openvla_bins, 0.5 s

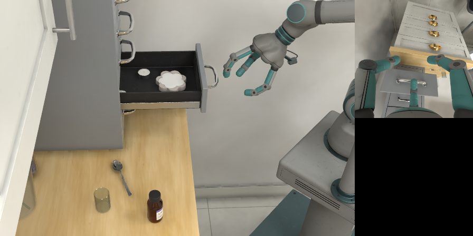R 194 -123 1557, -63 62 47, -19 47 -86, 81, tips 0 -51 179, 43 25 179, -43 25 179. Camera 1092, 2 -74 -67

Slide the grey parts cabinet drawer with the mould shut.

127 135 134 128 125 135 111 128 128 128 128 128 128 128 128 128
